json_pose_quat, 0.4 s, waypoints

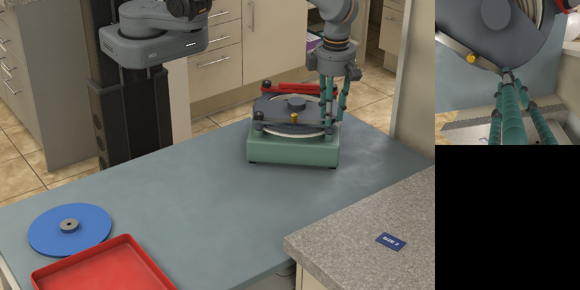R 652 232 150, 0 0 -100, -57 82 0, 34. Base. Camera 1741 -803 993, -72 45 -53, 55 84 -3
{"arm": {"position": [0.652, 0.232, 0.150], "rotation": [0.003, 0.297, -0.955, 0.001], "gripper": 0.034}, "base": [0.000, 0.000, 0.000]}

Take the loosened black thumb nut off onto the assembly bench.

{"arm": {"position": [0.651, 0.233, 0.150], "rotation": [0.002, 0.144, -0.990, -0.001], "gripper": 0.022}}
